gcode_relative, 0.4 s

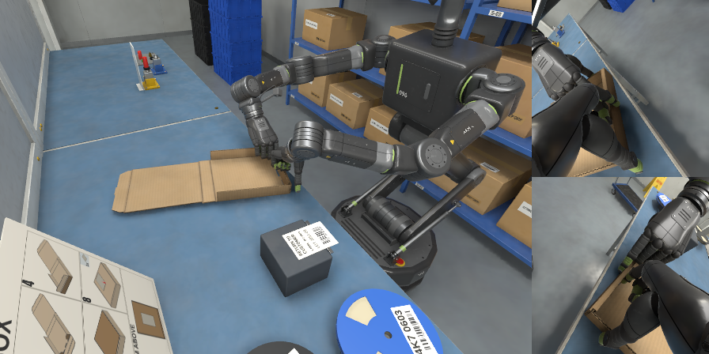R 623 -73 825, -7 -2 -100, -2 100 -2, 61, tips 16 -7 123, 16 96 126, 6 44 74, -10 41 66, -21 39 60. L 612 42 827, -1 -2 -100, 14 99 -2, 66, tips 15 11 123, 15 -96 126, 6 -43 74, -10 -40 66, -22 -39 59. Base. Camera 1010 629 1386, -37 -69 -62, -89 46 2

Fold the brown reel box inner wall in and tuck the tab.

T1 G91 G1 X0.0 Y0.0 Z0.0 A0.0 B0.0 C0.0 S59.5
T1 M100 (index) 0.0 0.9 -0.1
T2 G91 G1 X0.0 Y0.0 Z0.0 A0.0 B0.0 C0.0 S65.2
T2 M100 (index) 0.1 -1.0 -0.1
